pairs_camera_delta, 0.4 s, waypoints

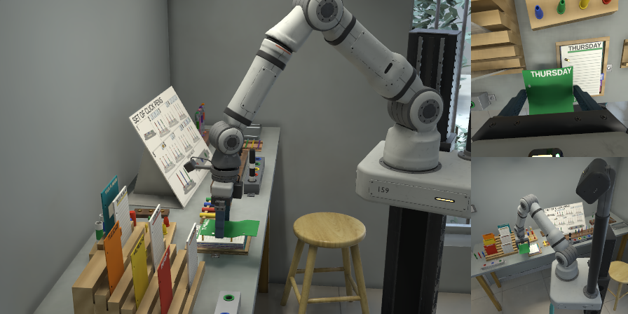R -32 167 1561, -5 95 30, 12 -29 95, 95. Base. Camera 1531, 0 -95 -32

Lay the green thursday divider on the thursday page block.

position x=-38 y=-25 z=+80 rotation rx=+0.9 ry=+0.0 rz=-0.8 grip=-1 | base forward=+0 left=+0 turn_left=+0.0
